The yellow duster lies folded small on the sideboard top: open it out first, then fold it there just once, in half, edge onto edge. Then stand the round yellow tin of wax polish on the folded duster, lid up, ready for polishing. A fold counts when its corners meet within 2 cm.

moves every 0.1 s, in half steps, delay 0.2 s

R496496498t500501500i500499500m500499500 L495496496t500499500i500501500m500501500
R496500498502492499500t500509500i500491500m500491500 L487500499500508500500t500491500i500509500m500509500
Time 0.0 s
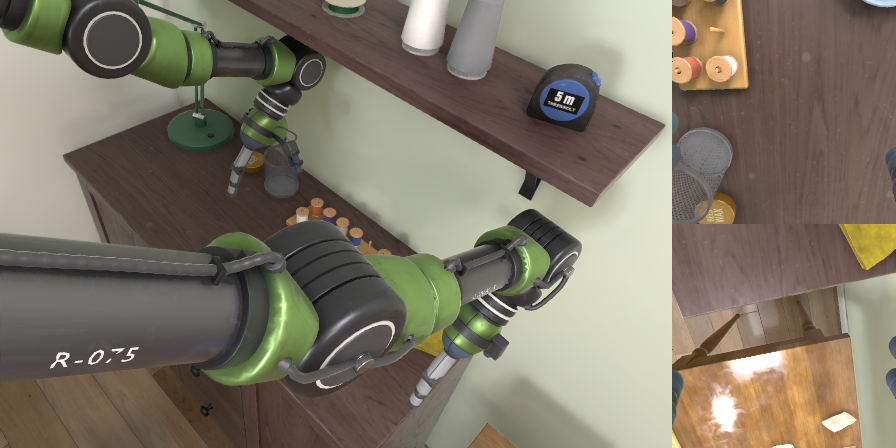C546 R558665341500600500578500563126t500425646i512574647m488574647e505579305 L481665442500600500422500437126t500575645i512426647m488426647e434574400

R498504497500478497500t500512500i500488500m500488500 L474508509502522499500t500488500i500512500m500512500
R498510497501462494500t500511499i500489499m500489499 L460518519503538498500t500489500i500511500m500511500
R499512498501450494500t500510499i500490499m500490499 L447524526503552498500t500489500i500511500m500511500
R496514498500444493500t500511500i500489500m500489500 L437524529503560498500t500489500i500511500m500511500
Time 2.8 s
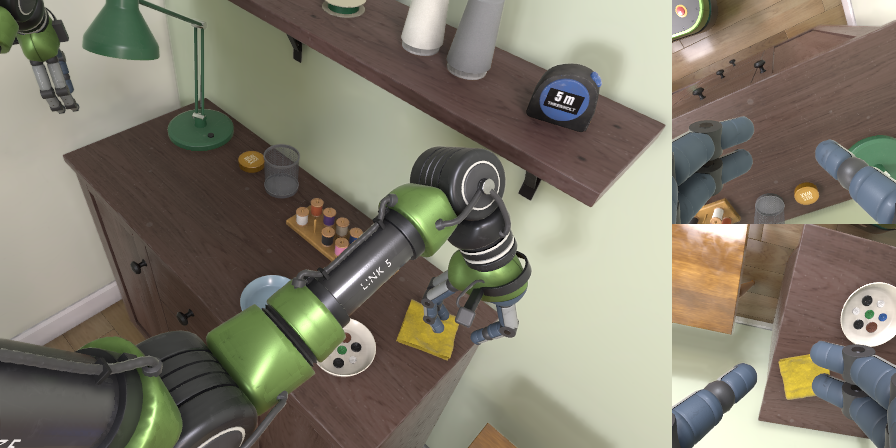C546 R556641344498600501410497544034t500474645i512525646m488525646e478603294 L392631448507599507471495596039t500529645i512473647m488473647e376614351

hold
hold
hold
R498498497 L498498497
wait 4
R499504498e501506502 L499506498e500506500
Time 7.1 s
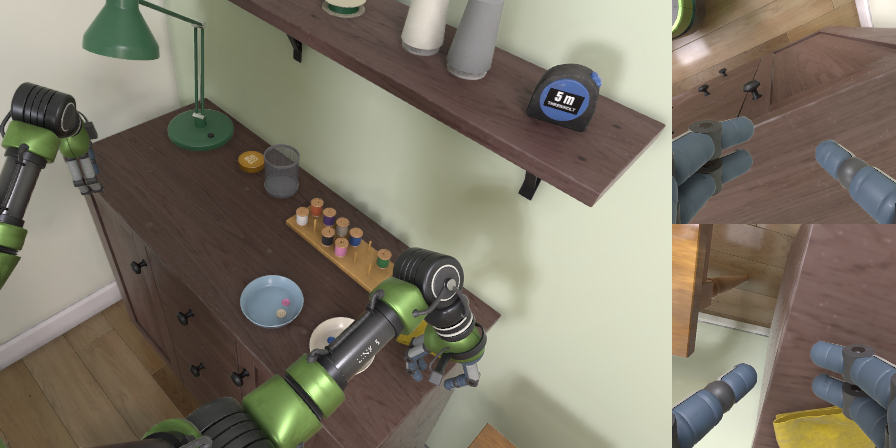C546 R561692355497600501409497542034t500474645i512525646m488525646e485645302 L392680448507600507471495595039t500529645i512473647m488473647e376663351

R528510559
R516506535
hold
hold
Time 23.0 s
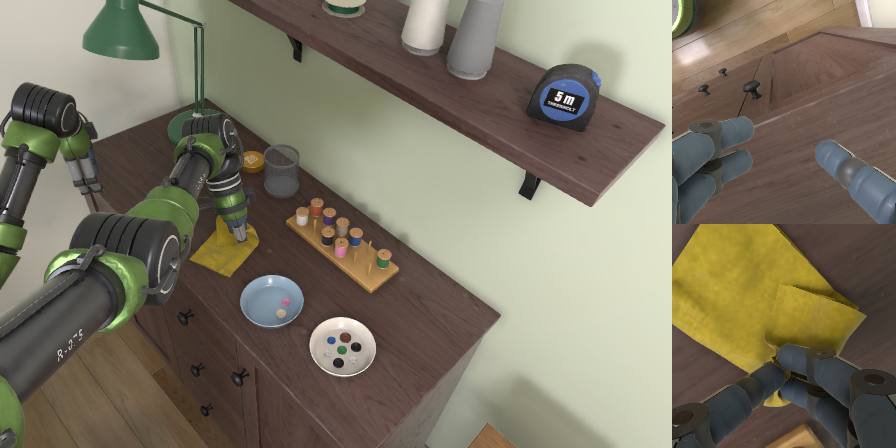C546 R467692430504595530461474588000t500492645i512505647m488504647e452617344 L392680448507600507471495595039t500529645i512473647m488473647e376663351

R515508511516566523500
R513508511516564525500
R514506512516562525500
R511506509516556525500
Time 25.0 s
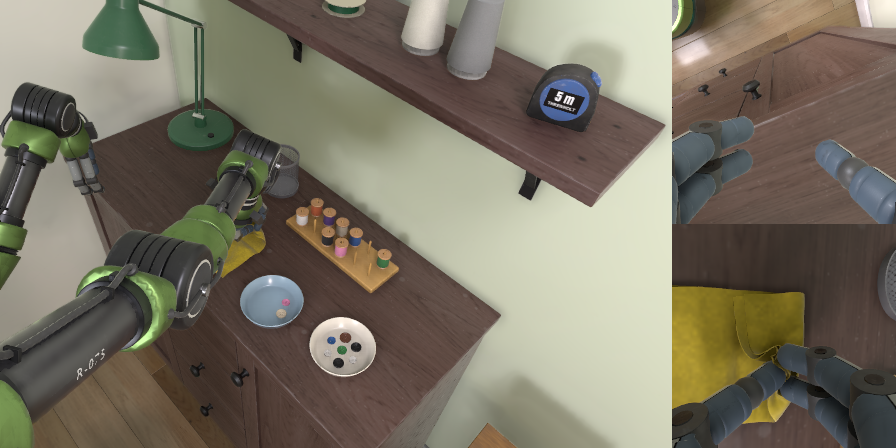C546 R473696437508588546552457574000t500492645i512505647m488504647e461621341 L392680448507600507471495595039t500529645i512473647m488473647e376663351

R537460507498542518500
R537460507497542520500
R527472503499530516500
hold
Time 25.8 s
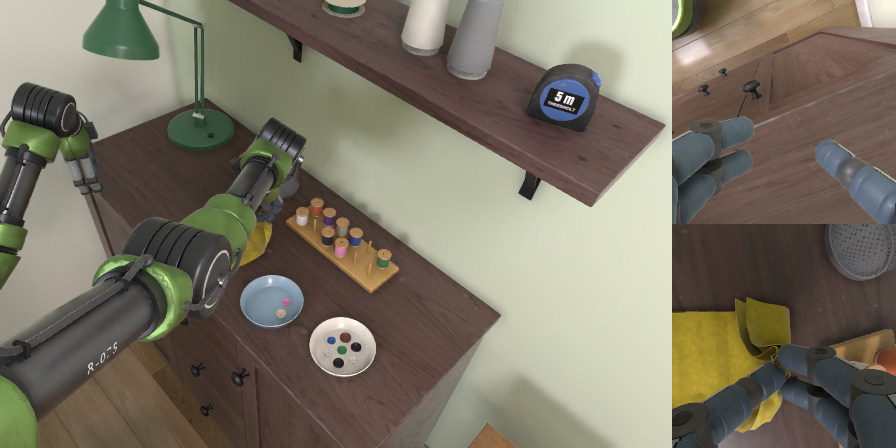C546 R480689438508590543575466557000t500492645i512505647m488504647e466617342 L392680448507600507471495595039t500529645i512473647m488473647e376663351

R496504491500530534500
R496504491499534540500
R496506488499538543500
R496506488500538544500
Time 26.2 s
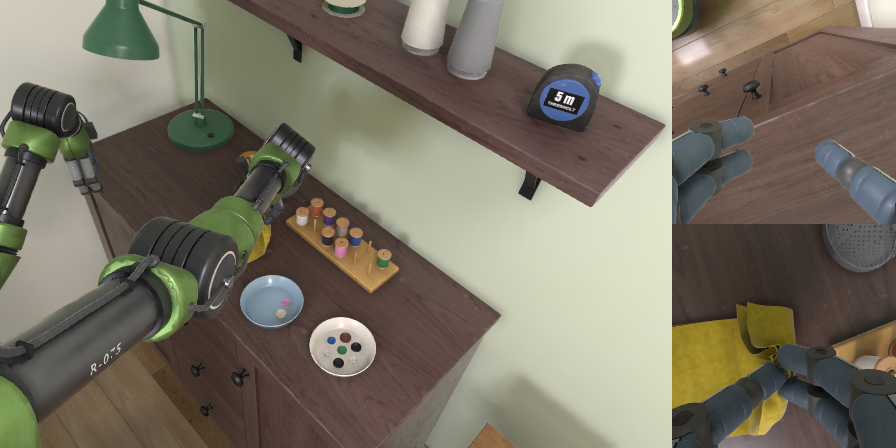C546 R479690438501591542585477547000t500492645i512505647m488504647e468616342 L392680448507600507471495595039t500529645i512473647m488473647e376663351

R496508488500540544500
R496508488501538546500
R496506488500538544500
R496506488501536542500
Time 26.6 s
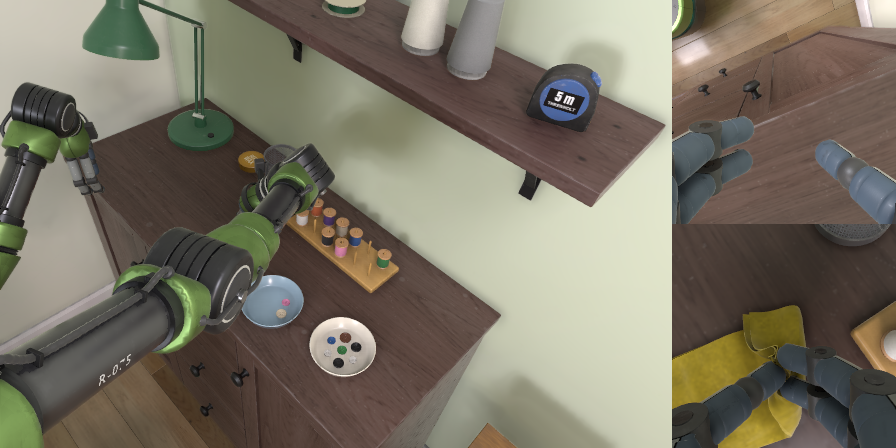C546 R478692437488589543597501526000t500492645i512505647m488504647e472618339 L392680448507600507471495595039t500529645i512473647m488473647e376663351

R495506489500532537500
R496504491501528532500
R497502492501518522500
hold
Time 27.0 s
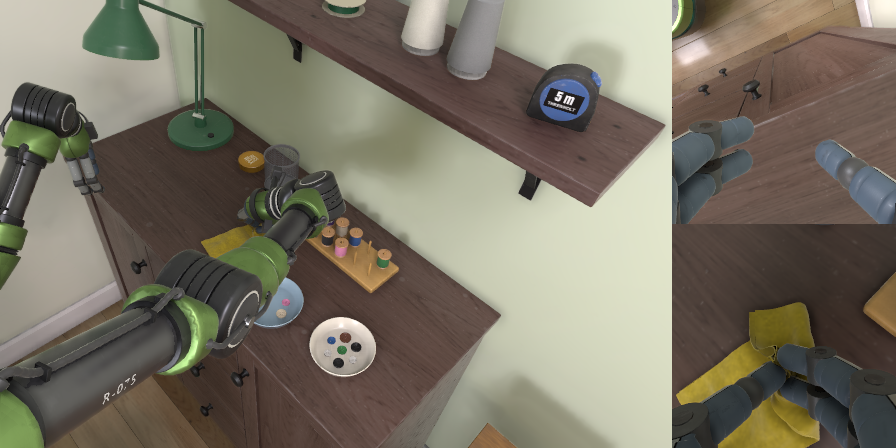C546 R477693435476585547597524506000t500492645i512505647m488504647e475623335 L392680448507600507471495595039t500529645i512473647m488473647e376663351

hold
hold
hold
R515496504496514498500
R533498511492530499500
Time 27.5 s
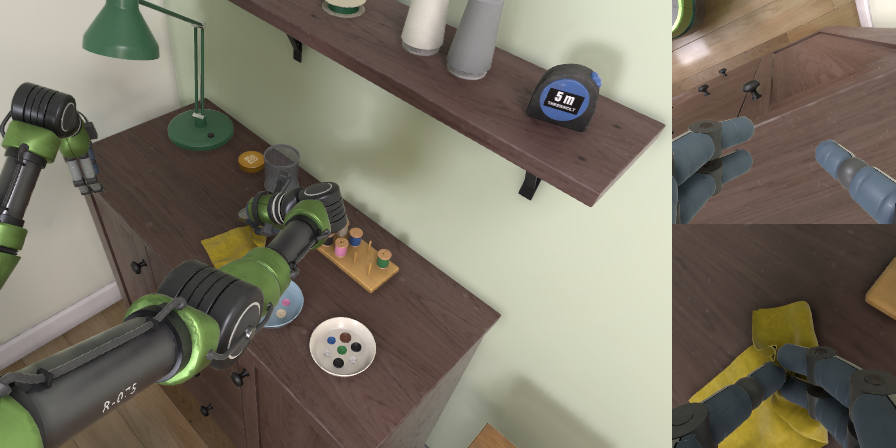C546 R477693435473583548595531500000t500492645i512505647m488504647e476625333 L392680448507600507471495595039t500529645i512473647m488473647e376663351

R547500513489542498500
R551504510487544499500
R548510502490540500500
R545514497491534501500
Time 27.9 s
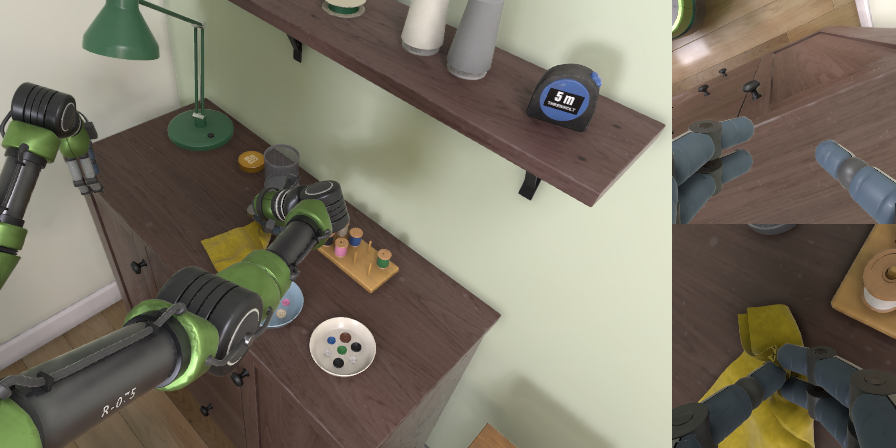C546 R483694437481586548594530483000t500492645i512505647m488504647e476626332 L392680448507600507471495595039t500529645i512473647m488473647e376663351

R534518493494526502500
R527516490494520502500
R516512491
hold
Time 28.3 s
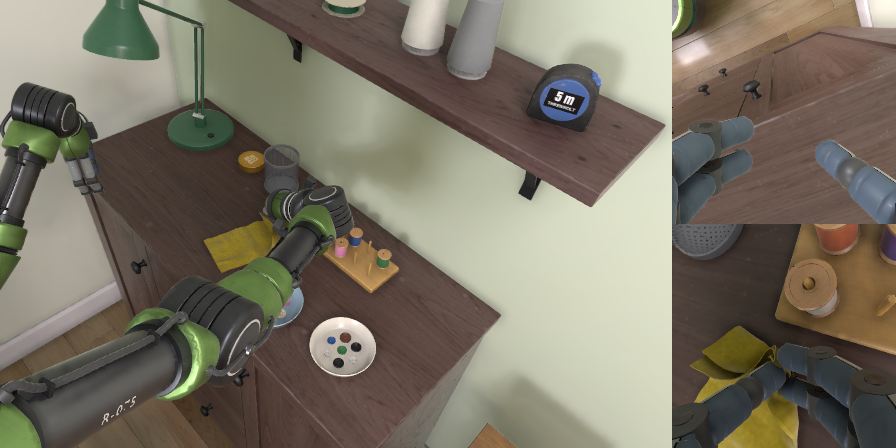C546 R490696437489588546589529465000t500492645i512505647m488504647e476628330 L392680448507600507471495595039t500529645i512473647m488473647e376663351

hold
hold
R507500490500508510500
R516502481498518521500
R524506472496526532500
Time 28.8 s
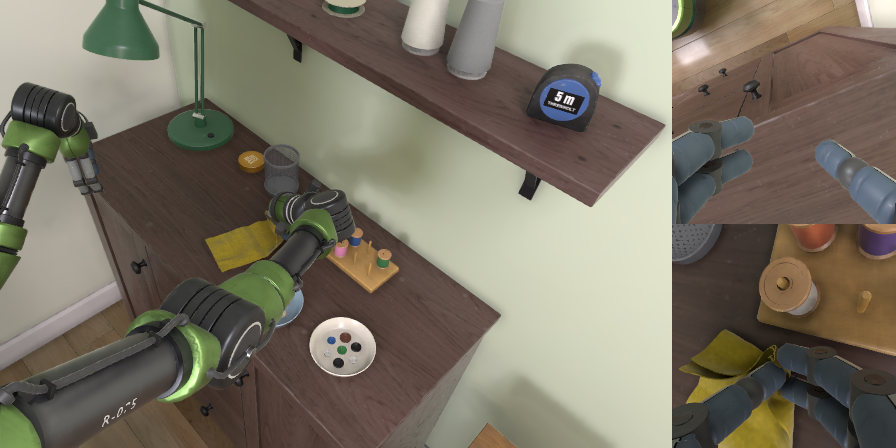C546 R492698436491589545587529460000t500492645i512505647m488504647e476629329 L392680448507600507471495595039t500529645i512473647m488473647e376663351

R525506470496528535500
R526506471496526535500
R520506473497522530500
R514502482498516518500
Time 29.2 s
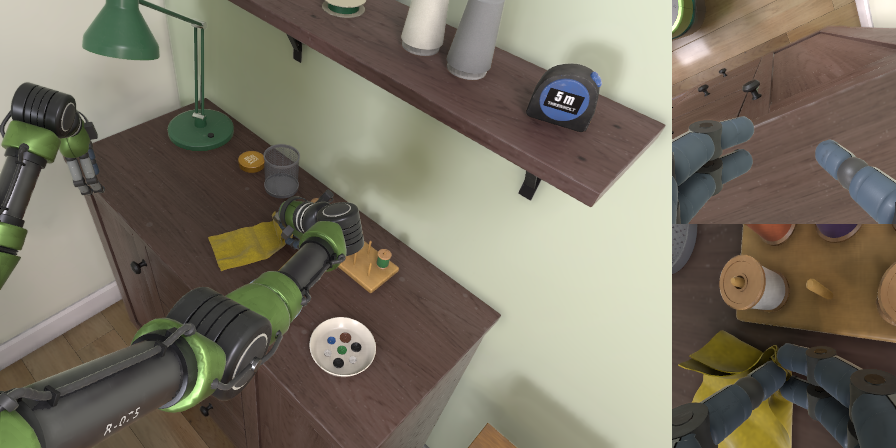C546 R495699433483588545576541449000t500492645i512505647m488504647e479630326 L392680448507600507471495595039t500529645i512473647m488473647e376663351

R505500489500508510500
hold
hold
hold
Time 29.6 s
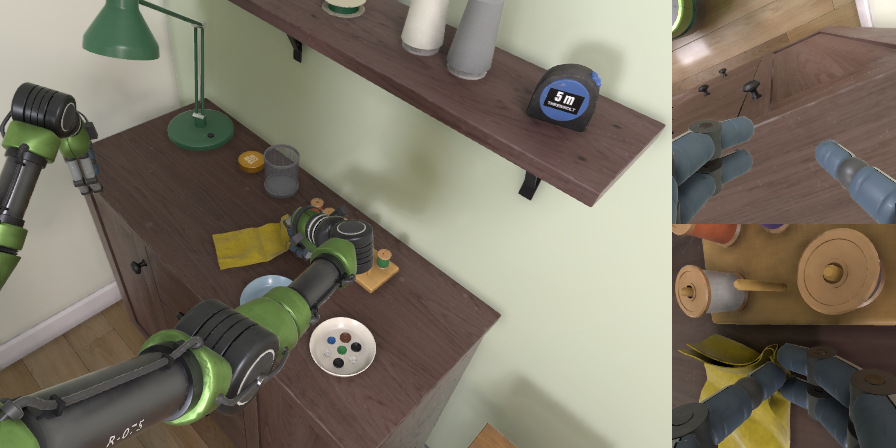C546 R498700430476586546564549441000t500492645i512505647m488504647e481632324 L392680448507600507471495595039t500529645i512473647m488473647e376663351

R500496497i500493497
R502496496t500504498i500498498m500498498 L503498498
R503494493t500495499i500507499m500508499 L518500494
R503494493t500488500i500513500m500514500 L537502490498500501500
R501494492t500487501i500514501m500514501 L558506488
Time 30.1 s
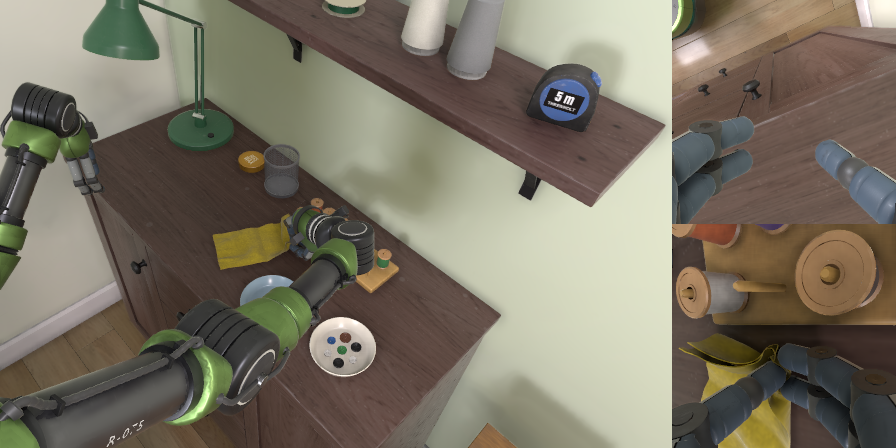C546 R498700430475585546563550441000t500492645i512506647m488505647e481632324 L392680448507600507471495595039t500529645i512473647m488473647e376663351

R503492490i500509501 L571508486498500501500
R510478480t500497500i500504500m500504500 L580508484498500501500
R518462467 L588508481498500501500
R524450451500500497500 L590510481498500501500
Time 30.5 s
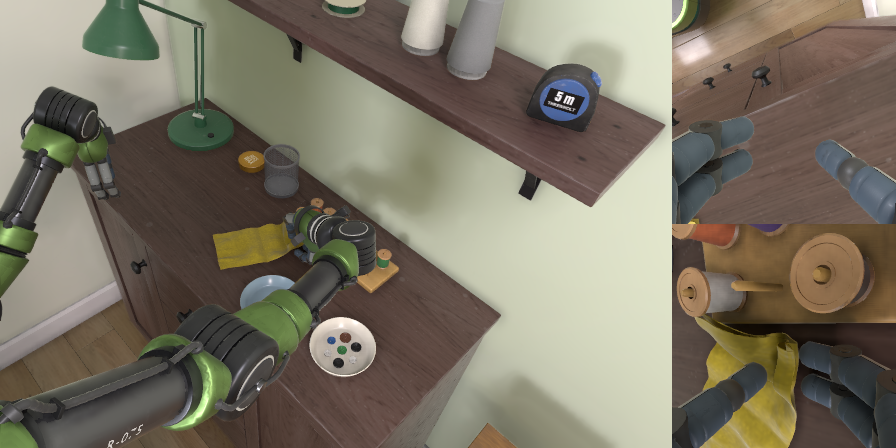C546 R499699429476585546563550441021t500480646i512519647m488519647e481633323 L402682446506600506471496596039t500529645i512473647m488473647e377663352

R526448437498500494500 L592510480498500501500
R529448420495500489500 L593512482497500502500
R530446404491500484500 L593510482
R530448392490500480500 L593512482497500502500
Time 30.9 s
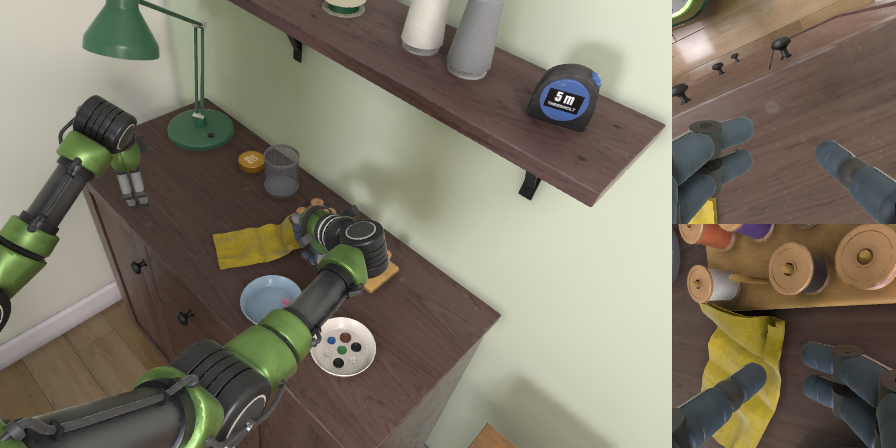C546 R503691421478586546564548441022t500480645i512519647m488519647e479640315 L417684443505600505471497596039t500529645i512473647m488473647e379663355

R530450384489502478500 L593510482
R532456381491502477500 L592510480497502502500
R532460381491502477500 L592510480
R532468378491502477500 L592510480497500502500
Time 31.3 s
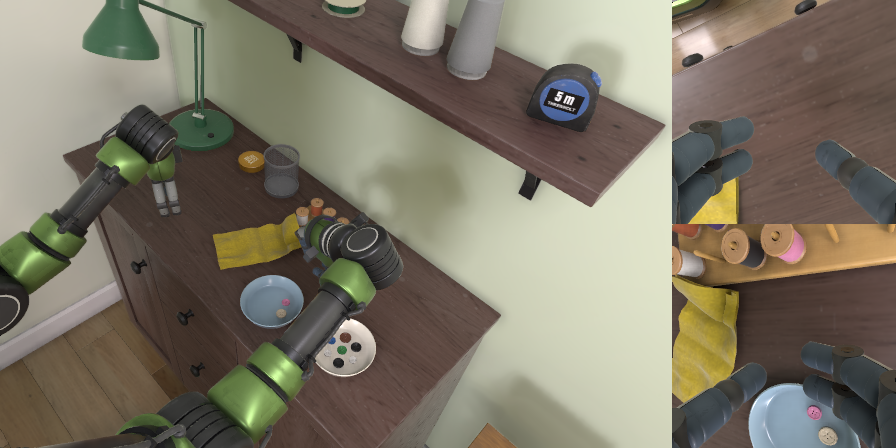C546 R508683405487590542569539438022t500480645i512519647m488519647e475649303 L431686441503600503471498596039t500529645i512473647m488473647e384662360

R532474378490502475500 L592512480
R531482376488502477500 L590512481
R531488376488502477500 L590512481498500501500
R531492376488502477500 L585512485
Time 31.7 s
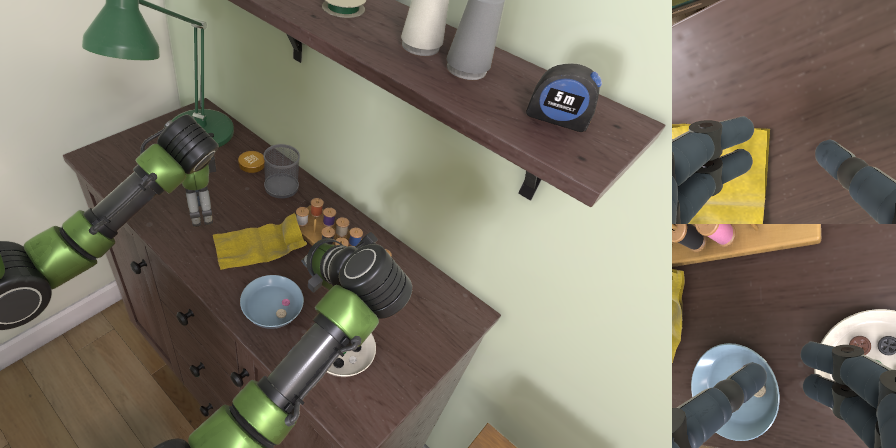C546 R514677382502593536572524435022t500480645i512519647m488519647e470655291 L449688437501600502471499596039t500529645i512473647m488473647e392661364

R530494377490502475500 L578512485498500501500
R528494388491502477500 L568510485
R524494401492502481500 L559508487498500501500
R519496420491502484500 L549506489
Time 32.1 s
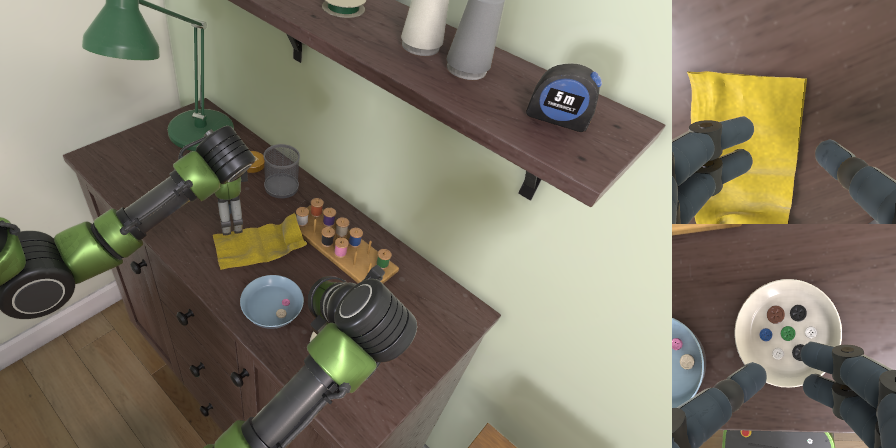C546 R520676361516594530574509433022t500480645i512519647m488519647e465659281 L464691435500600501471499596039t500529645i512473647m488473647e400658368

R516496437493502487500 L539506492
R508498460 L525504494
R503498480
L502498499
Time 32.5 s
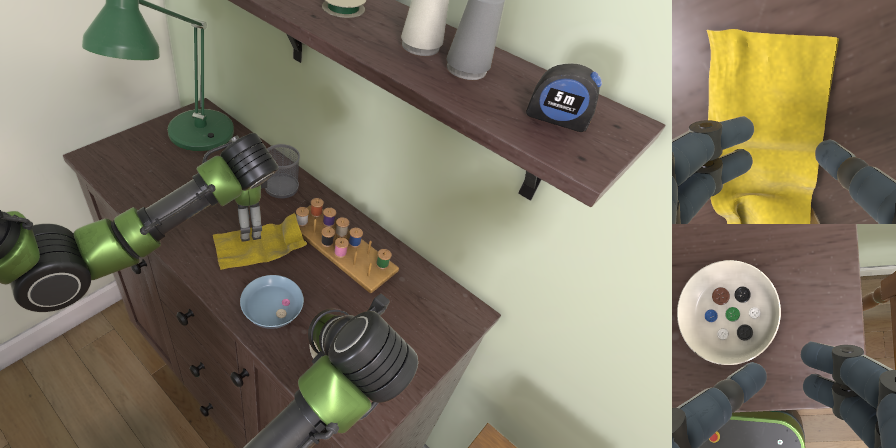C546 R523675347524593526573500432022t500480645i512519647m488519647e460661275 L472692433500600500471500596039t500529645i512473647m488473647e407656370

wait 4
R498500501 L497498500
hold
R498500501
hold
hold
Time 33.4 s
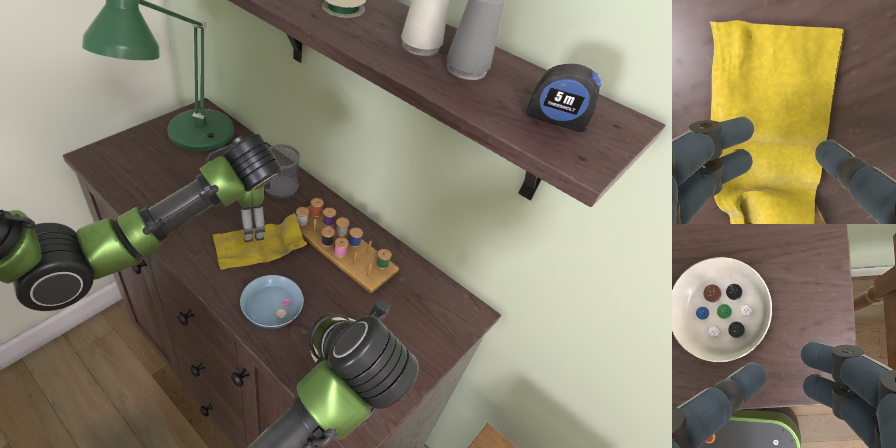C546 R524675346525593526573499432022t500480645i512519647m488519647e460661274 L473692433500600500471500596039t500529645i512473647m488473647e407655370

Lt500518500i500510502m500510502
hold
Li500512501m500512501
Li500514498m500514498
hold
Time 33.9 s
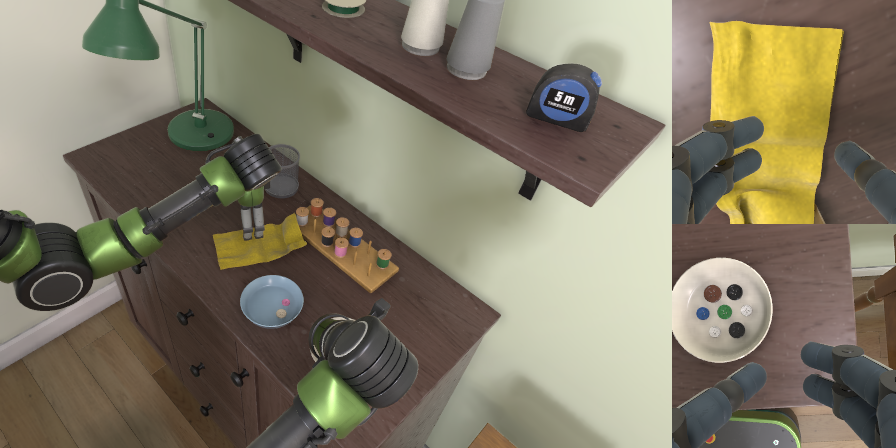C546 R524675346525593526573499432022t500480645i512519647m488519647e460661274 L473692433500600500471500596047t500544646i512480649m488480649e407655370

hold
hold
Li500501500m500501500
hold
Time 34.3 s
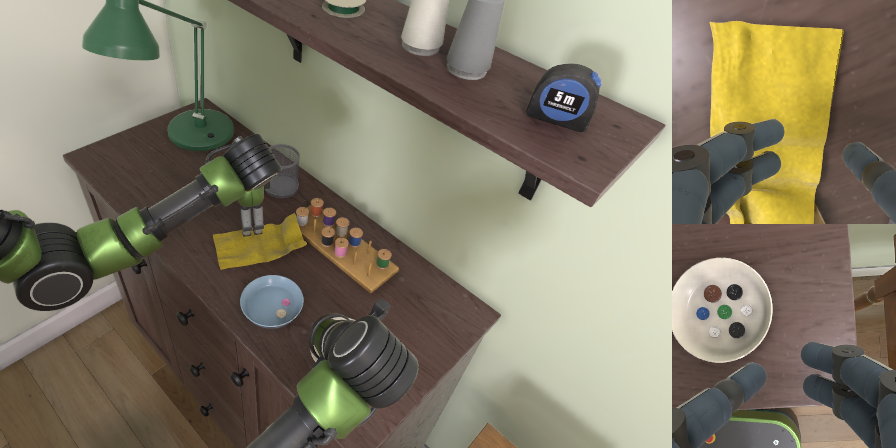C546 R524675346525593526573499432022t500480645i512519647m488519647e460661274 L473692433500600500471500596038t500547645i512492647m488492647e407655370

hold
L499512498
L500526500503500500500
L500534497506500501500
L502532499506498501500
L500520497
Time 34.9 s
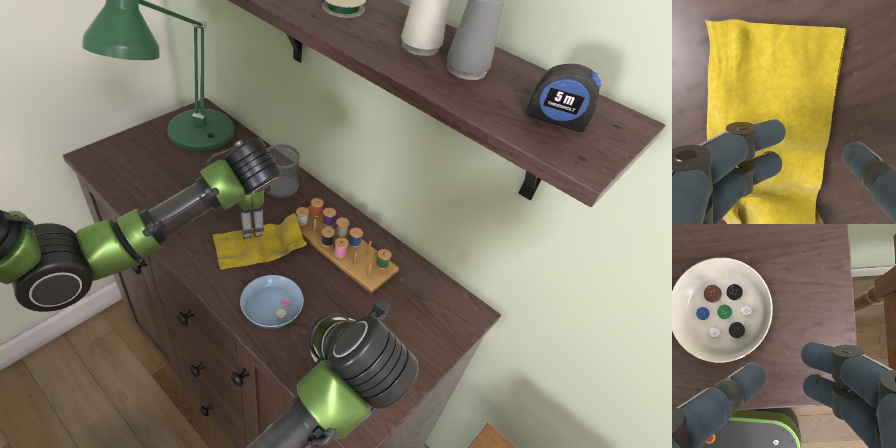C546 R524675346525593526573499432022t500480645i512519647m488519647e460661274 L473695433500600501471499596038t500547645i512492647m488492647e407655370

hold
hold
hold
hold
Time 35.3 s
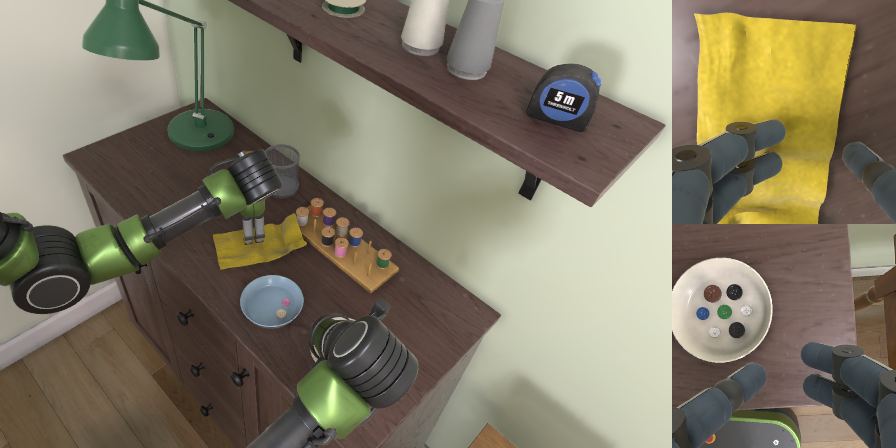C546 R524675346525593526573499432022t500480645i512519647m488519647e460661274 L474698433499600503470497595038t500547645i512492647m488492647e407656369

L499500498
L499504498
L499508498
L497510500
L497512500
L497512500
L499514498
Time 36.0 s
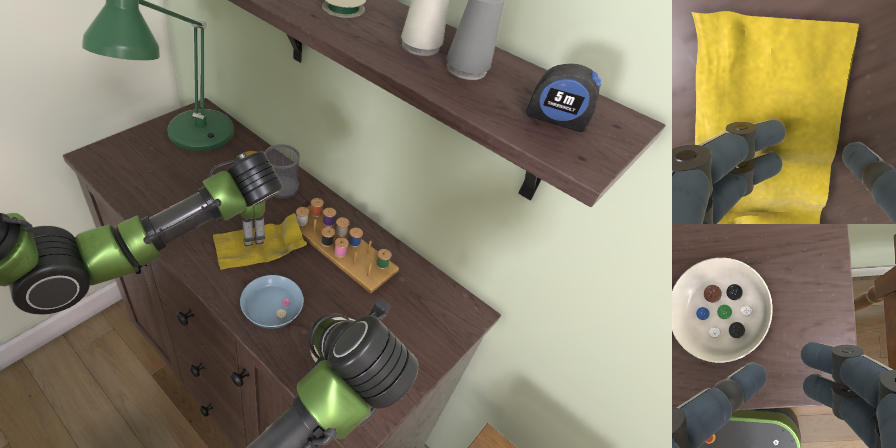C546 R524675346525593526573499432022t500480645i512519647m488519647e460661274 L474699433499600503470497595038t500547645i512492647m488492647e407656369

L499514498
L499514498
L497498500
hold
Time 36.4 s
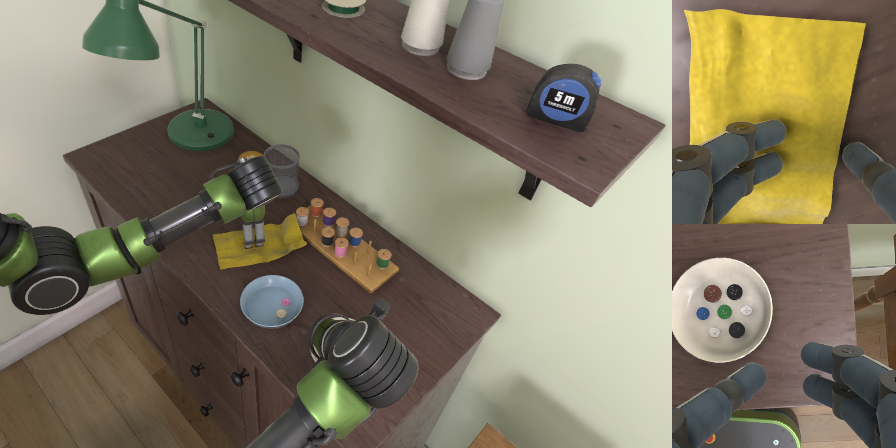C546 R524675346525593526573499432022t500480645i512519647m488519647e460661274 L474702433499600503470497595037t500547645i512493646m488493646e406656369

L498498501
hold
hold
hold
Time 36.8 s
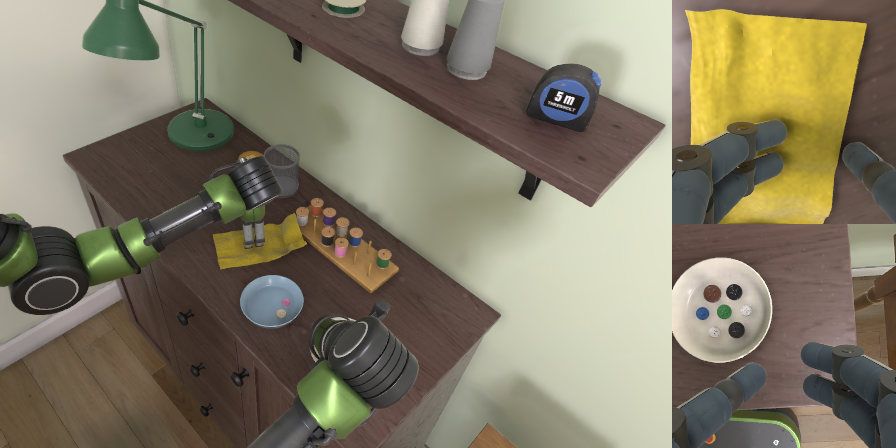C546 R524675346525593526573499432022t500480645i512519647m488519647e460661274 L474702433499600503470497595037t500547645i512493646m488493646e406656369

L486498505500496500500
L474498512500492500500
L457498519500488500500
L448500523500484500500
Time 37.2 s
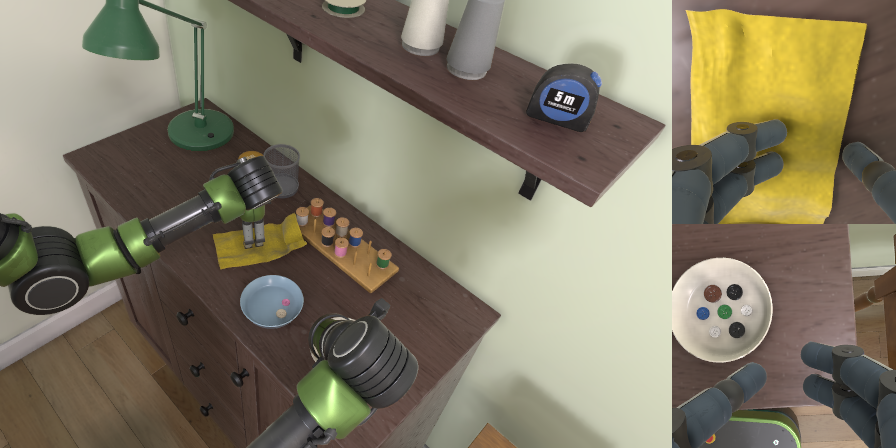C546 R524675346525593526573499432022t500480645i512519647m488519647e460661274 L473701433499600503470497595037t500547645i512493646m488493646e406656369

L442500525500482500500
L440498526500480500500
L440498526501480502500
L440500526501480502500
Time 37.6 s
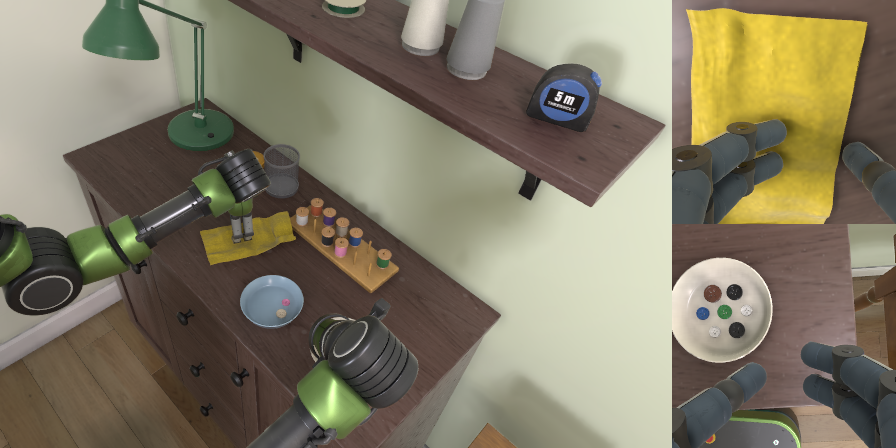C546 R524675346525593526573499432022t500480645i512519647m488519647e460661274 L467701436499600503463497593037t500547645i512493647m488493647e403657369

L440500526501482502500
L440500526500482500500
L440500526500482500500
L442500525500482500500
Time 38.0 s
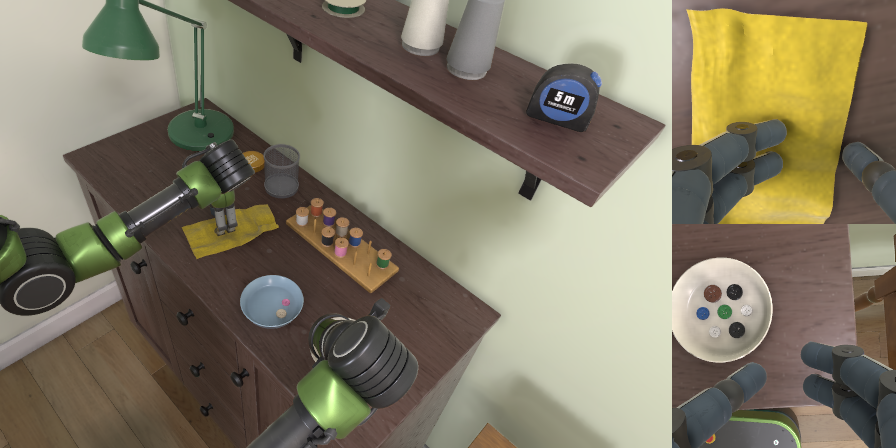C546 R524675346525593526573499432022t500480645i512519647m488519647e460661274 L455701441498600503451497587037t500547645i512493647m488493647e399658369

L446498524500482500500
L454498521500484500500
L463500517500488500500
L469500512501490502500
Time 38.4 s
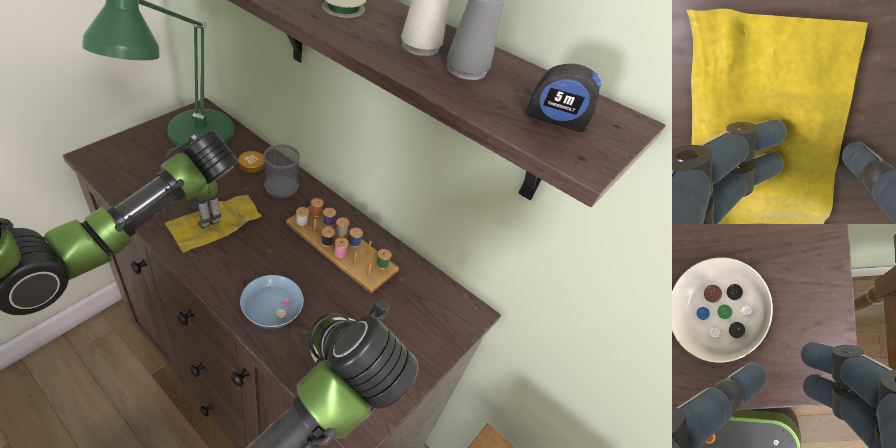C546 R524675346525593526573499432022t500480645i512519647m488519647e460661274 L446701446498600502442497582037t500547645i512493647m488493647e396659370

L480498507
hold
hold
hold
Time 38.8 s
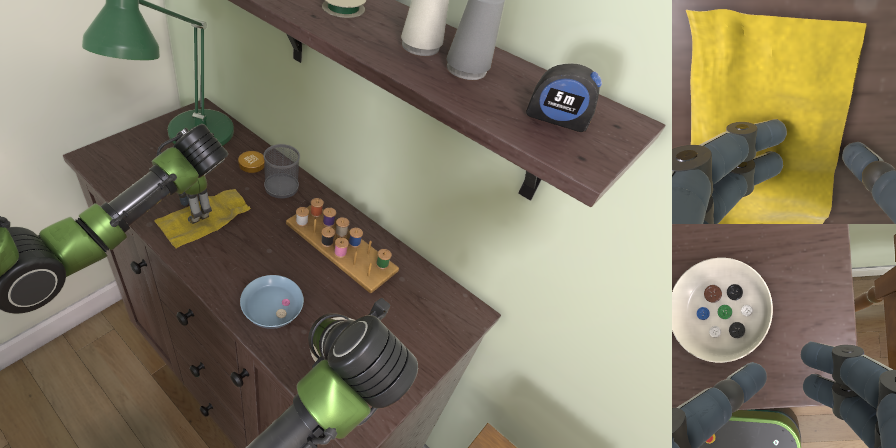C546 R524675346525593526573499432022t500480645i512519647m488519647e460661274 L440701449498600502437497578037t500547645i512493647m488493647e395659370

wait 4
L502500499
hold
hold
hold
Lt500489500
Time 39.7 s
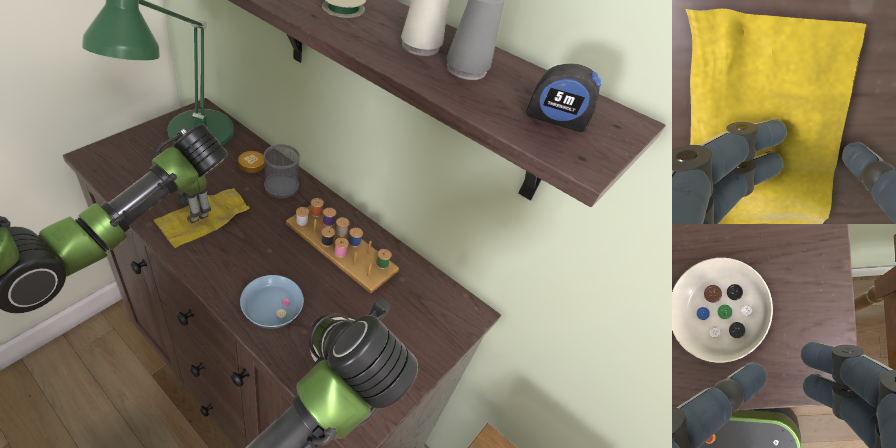C546 R524675346525593526573499432022t500480645i512519647m488519647e460661274 L440701449497600503437496577037t500547645i512493647m488493647e395659371

Lt500478500
Lt500478500
hold
hold
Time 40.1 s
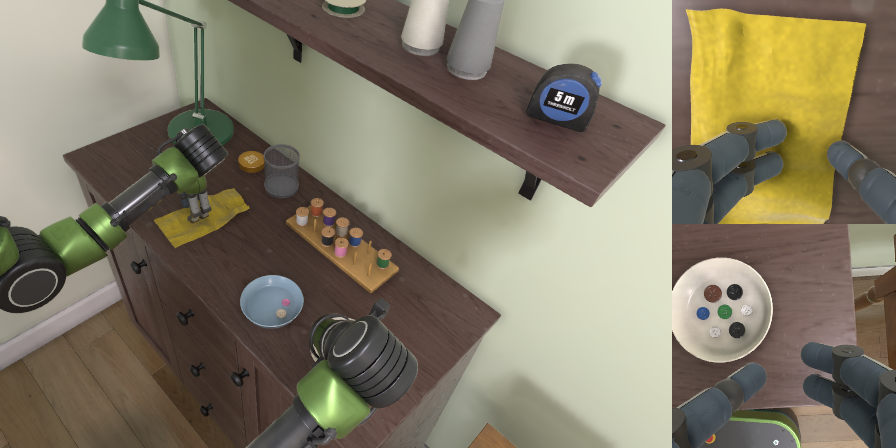C546 R524675346525593526573499432022t500480645i512519647m488519647e460661274 L440701449497600503437496577023t500532646i512493647m488493647e395659371

hold
hold
hold
hold
